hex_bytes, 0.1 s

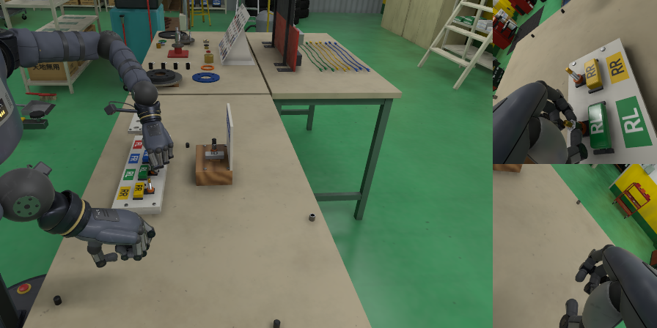R -196 497 473, 6 100 2, 87 -6 48, 15, tips 17 26 106, 17 68 108, 7 44 74, -10 40 66, -21 39 59. L -244 585 899, 2 100 -4, -42 4 91, 3, tips 18 -33 106, 18 -58 108, 6 -43 71, -10 -40 63, -21 -39 57. Base. Camera 621, 2 52 85, 100 -3 0

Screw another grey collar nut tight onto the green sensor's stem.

800800800800800800D9C80080080080080080080080080080080080080080080080080080080C8199A2FFF8008008008008008008008008008008008007FC8007F4800800800
